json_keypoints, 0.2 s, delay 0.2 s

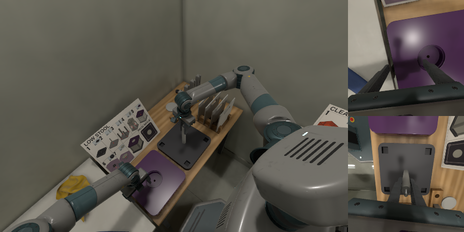R 491 -298 174, 0 0 -100, 98 -19 0, 24. L 501 100 94, 0 0 -100, -8 -100 0, 109. Base. Camera 186 161 1018, 39 -48 -79, -81 -58 -5
{"right": {"points": [491.0, -297.4, 293.6, 469.1, -293.4, 173.6, 512.7, -301.8, 173.6]}, "left": {"points": [501.2, 99.5, 214.5, 496.2, 35.5, 94.4, 505.9, 164.1, 94.6]}, "base": [0.0, 0.0, 0.000]}

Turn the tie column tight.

{"right": {"points": [491.6, -298.0, 293.3, 462.9, -294.3, 173.4, 519.7, -302.0, 173.3]}, "left": {"points": [501.2, 99.3, 214.6, 496.1, 35.2, 94.4, 505.8, 163.9, 94.7]}}
